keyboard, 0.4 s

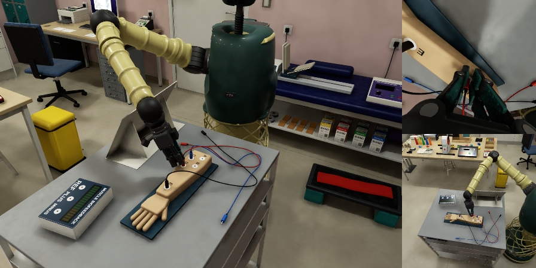R -96 714 929, 36 93 0, 1 0 100, 12. Base. Camera 800, 0 54 84, 100 1 0

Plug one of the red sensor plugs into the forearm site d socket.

> d1 r7 s1 z15
